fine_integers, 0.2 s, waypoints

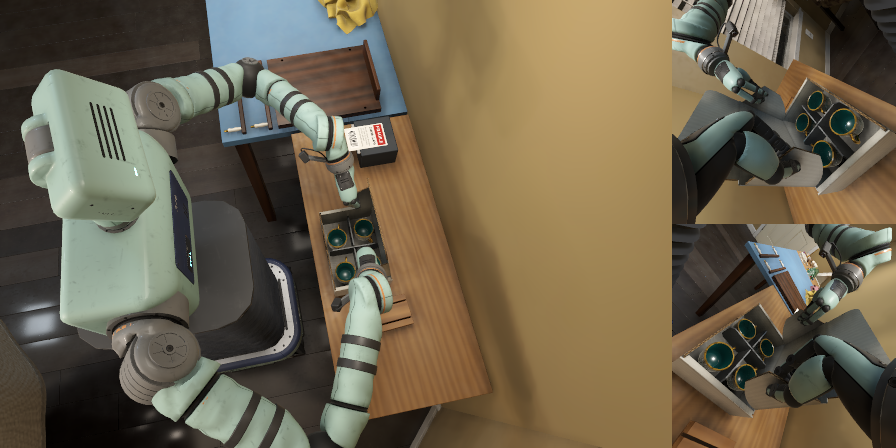R 451 -87 173, 23 -1 -97, 8 100 1, 0, tips 13 24 104, 19 34 103, 3 37 104. L 449 85 170, 28 1 -96, -6 100 -1, 0, tips 12 -24 104, 16 -36 103, 4 -37 103. Base. Camera 325 -317 1127, 7 34 -94, 98 -20 0
45093,-8675,17316,1141,29121,23,0,1292,2375,10408,1907,3443,10270,349,3740,10362,44884,8511,17044,-897,28519,-45,0,1183,-2450,10351,1556,-3554,10289,386,-3726,10327,0,0,0

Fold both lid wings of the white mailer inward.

43525,-8871,16316,1091,27665,73,0,1351,3368,10158,1689,3066,10114,351,3809,10379,43904,8707,16044,-837,26923,-58,0,1319,-3488,10064,1634,-2980,10015,386,-3739,10254,-3,-7,12
